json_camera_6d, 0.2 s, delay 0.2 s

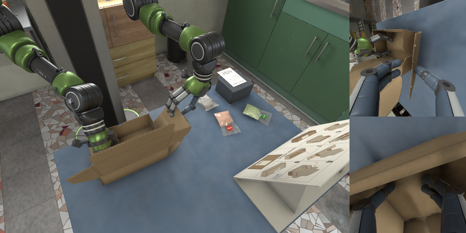R -207 135 687, 13 59 80, -22 -76 61, 55, tips 0 -36 146, 12 36 147, -12 35 146. L 5 -15 685, -59 74 33, 66 20 73, 28, tips 0 23 146, 12 -22 147, -12 -22 147. Base. Camera 640, 3 -64 -77
{"right": {"position": [-0.207, 0.135, 0.687], "rotation": [-0.966, 0.254, -0.036, -0.223, -0.764, 0.606], "gripper": 0.055, "thumb": [0.000, -0.036, 0.146], "index": [0.012, 0.036, 0.147], "middle": [-0.012, 0.035, 0.146]}, "left": {"position": [0.005, -0.015, 0.685], "rotation": [-0.470, -0.647, 0.600, 0.656, 0.198, 0.728], "gripper": 0.028, "thumb": [0.000, 0.023, 0.146], "index": [0.012, -0.022, 0.147], "middle": [-0.012, -0.022, 0.147]}, "base": [0.000, 0.000, 0.000]}

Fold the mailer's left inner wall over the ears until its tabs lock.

{"right": {"position": [-0.209, 0.143, 0.698], "rotation": [-0.966, 0.258, -0.030, -0.223, -0.763, 0.606], "gripper": 0.058, "thumb": [0.000, -0.041, 0.147], "index": [0.012, 0.032, 0.149], "middle": [-0.012, 0.036, 0.146]}, "left": {"position": [-0.047, -0.010, 0.648], "rotation": [-0.471, -0.558, 0.684, 0.745, 0.163, 0.646], "gripper": 0.028, "thumb": [0.000, 0.023, 0.145], "index": [0.012, -0.022, 0.147], "middle": [-0.012, -0.022, 0.147]}, "base": [0.000, 0.000, 0.000]}
